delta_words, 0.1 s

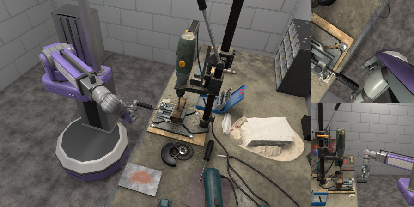R -84 789 746, 43 32 84, -11 95 -31, 69, tips 15 6 122, 21 89 123, 4 90 123, -12 90 120, -28 90 104. Camera 1718, 1 70 71, 100 -2 0

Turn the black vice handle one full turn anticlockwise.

R right 3 down 4 away 6 tipaway 2 tipright 1 close 3t500501500i500495501m500498500r500500500l500498501
